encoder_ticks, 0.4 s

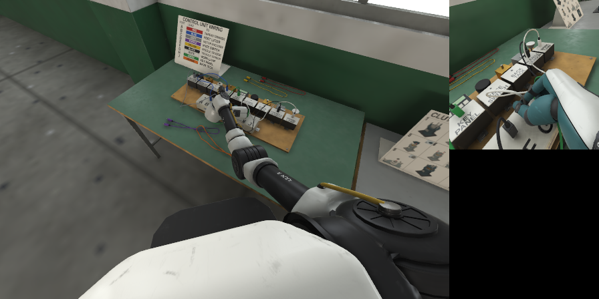R joints 43 -8 50 115 78 -40, 658 -245 84, 67 -34 -66, -41 -91 6, 0, tips 25 44 122, 17 48 124, 6 45 62, -10 43 56, -22 42 51. Torso joints 362. Base. Head -12 57. Camera 73 -17 688, 50 -11 -86, -21 -98 0
2539,1962,2622,3355,2940,1595,0,25,44,122,17,48,124,6,45,62,-10,43,56,-22,42,51,362,0,0,2048,1908,2701

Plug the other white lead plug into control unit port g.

2530,1960,2626,3359,2941,1591,0,18,52,119,19,37,119,6,45,64,-10,42,58,-22,42,51,362,0,0,2048,1908,2701
